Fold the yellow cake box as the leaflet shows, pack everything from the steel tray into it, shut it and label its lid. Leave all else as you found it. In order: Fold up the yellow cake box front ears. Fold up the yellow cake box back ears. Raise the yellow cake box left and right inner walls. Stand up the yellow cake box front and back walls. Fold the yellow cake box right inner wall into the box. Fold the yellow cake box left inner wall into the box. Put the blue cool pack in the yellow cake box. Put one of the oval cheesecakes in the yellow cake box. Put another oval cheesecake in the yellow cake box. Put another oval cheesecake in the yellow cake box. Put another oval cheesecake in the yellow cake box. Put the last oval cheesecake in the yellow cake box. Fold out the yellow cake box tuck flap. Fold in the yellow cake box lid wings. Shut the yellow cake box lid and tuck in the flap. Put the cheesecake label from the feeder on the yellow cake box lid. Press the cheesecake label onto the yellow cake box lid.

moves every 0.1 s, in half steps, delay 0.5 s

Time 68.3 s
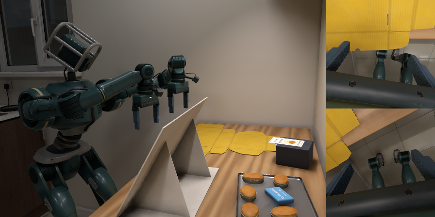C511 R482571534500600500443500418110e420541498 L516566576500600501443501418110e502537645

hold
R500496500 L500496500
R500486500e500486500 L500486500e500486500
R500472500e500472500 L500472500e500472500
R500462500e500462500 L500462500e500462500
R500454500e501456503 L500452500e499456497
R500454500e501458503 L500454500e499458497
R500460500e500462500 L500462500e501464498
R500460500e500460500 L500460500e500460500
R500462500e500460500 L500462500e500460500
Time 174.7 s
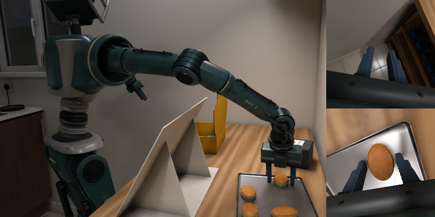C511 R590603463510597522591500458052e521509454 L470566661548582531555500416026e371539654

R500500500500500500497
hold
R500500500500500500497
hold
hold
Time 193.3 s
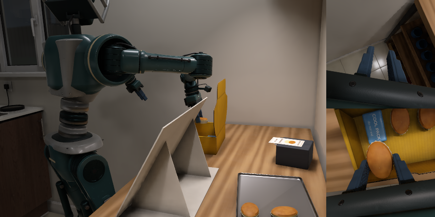C511 R540581585523597492467500406045e535512516 L470566661548582531555500416026e371538654

R505518498
R510510498501500498508
R508504497e502494501
hold
hold
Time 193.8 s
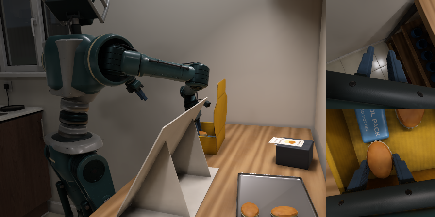C511 R539600587522597492467500406045e532522520 L470566661548582531555500416026e371538654

hold
R500500500
hold
hold
R498464499
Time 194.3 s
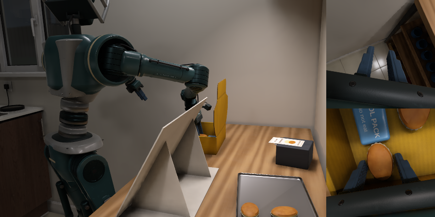C511 R541603587523597492467500406053e532523520 L470566661548582531555500416026e371538654

R498426499
R499410497
R499414491499500502500
R496414474e513454464
R491414455500500500505e514450447
R488420438500498500500
R486426426
R488430421499496502500
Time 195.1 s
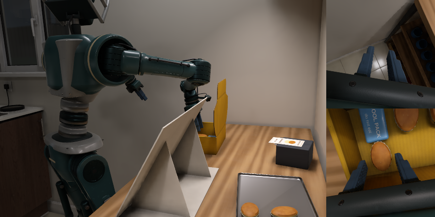C511 R540590586523597492467500406053e534517517 L470566661548582531554500416026e371538654

R492434418499494502500
R495436415498492499500
R498438414498492499500
R502440414499494502500
R508442412499494502500
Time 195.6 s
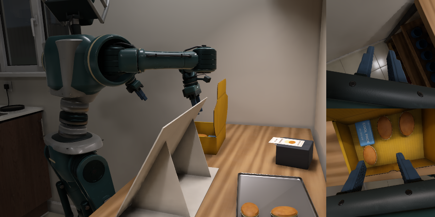C511 R538567573523597493468501405058e537506502 L470566661548582531554500416026e371538654

R513446410497494501500
R515450409497492501500
R521454407498492499500
R524460404498494499500
R525468402499494502500
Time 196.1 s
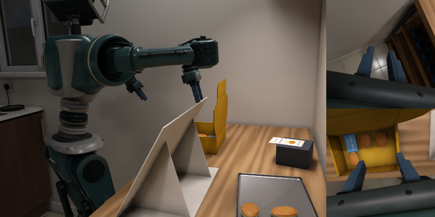C511 R537549550524597495475501403058e533500477 L470566661548582531554500416026e371538654

R526476400500494500500
R527484398498494499500
R527490398498494499500
R527498398498492499500e436528453 Le500498500
R525508397498492499500
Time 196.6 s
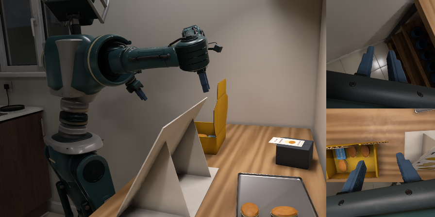C511 R542535524524597496482500402058e521500453 L470566661548582531554500416026e371538654

R525516397500494500500
R522520398498494499500
R521526400498492499500
R520532402498492499500e449520482
R518536403498494499500
